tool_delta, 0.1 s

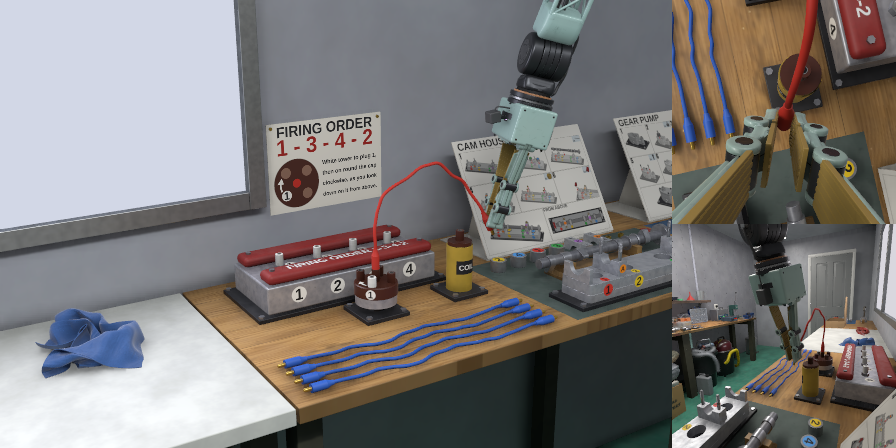R 320 483 1600, -27 96 -3, -15 -1 99, 14. Camera 653, -1 29 96, 100 3 0

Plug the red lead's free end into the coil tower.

R522507477501515499486
